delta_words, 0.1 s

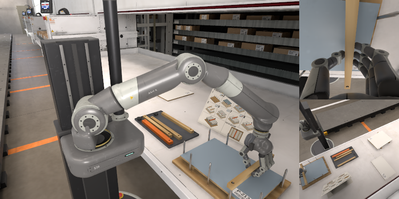R 475 660 723, 1 100 -3, 57 -3 -82, 20, tips 0 -22 175, 30 21 177, 0 21 178, -30 21 178. Base. Camera 1342, -1 39 92, 100 1 0

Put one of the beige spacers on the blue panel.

R down 26 tipaway 0 close 15t500520492i500490496m500489496r500489496
